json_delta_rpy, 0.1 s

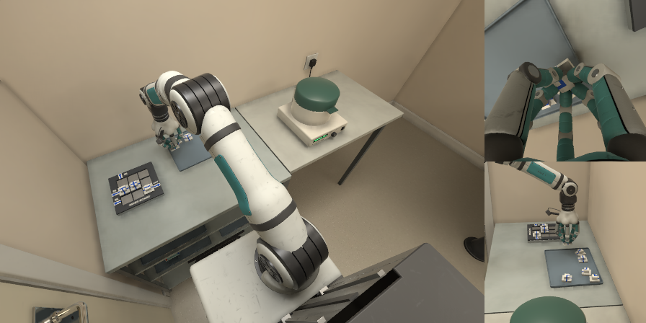R 714 114 79, 0 0 -100, 99 17 0, 19, tips 0 -19 147, 17 -5 146, 10 14 146, -9 14 147, -16 -5 146. Base. Camera 8 151 790, 52 -29 -80, -49 -87 0

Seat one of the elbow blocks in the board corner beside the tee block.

{"arm": {"position": {"x": -5.3, "y": 24.9, "z": 2.1}, "rotation": {"roll": 0.0, "pitch": -0.1, "yaw": 7.9}, "grip": 0.03}}
